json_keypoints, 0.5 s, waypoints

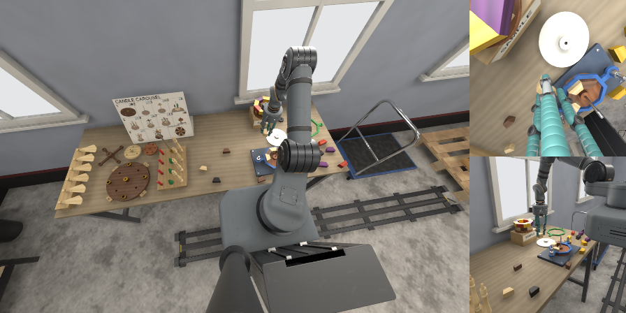R 565 -134 130, 0 1 -100, -7 -100 -1, 38. Base. Camera 3 159 937, 46 -7 -89, -16 -99 0
{"arm": {"points": [564.5, -135.0, 249.5, 566.8, -105.6, 129.7, 563.0, -163.0, 129.3]}, "base": [0.0, 0.0, 0.000]}

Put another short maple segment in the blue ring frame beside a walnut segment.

{"arm": {"points": [435.3, -226.1, 234.8, 435.2, -215.5, 114.8, 435.3, -235.5, 114.8]}, "base": [0.0, -0.1, 0.000]}
